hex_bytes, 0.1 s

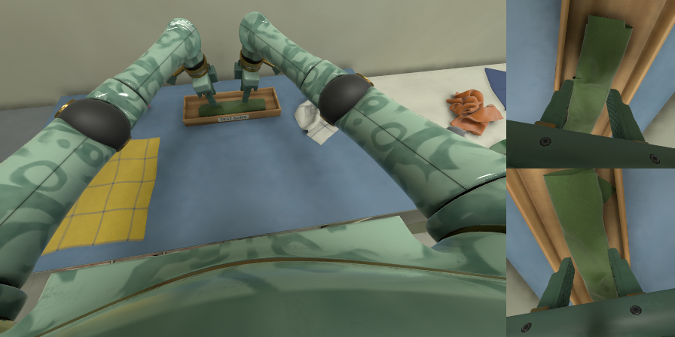R -32 416 536, -20 97 16, 13 19 -97, 42. L -145 417 515, 13 97 21, -16 -19 97, 42. Base. Camera 1366, 0 88 47, 100 0 0

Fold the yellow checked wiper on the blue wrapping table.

82182F7BF8008008009EB81B7C27C08008008009F0800800800
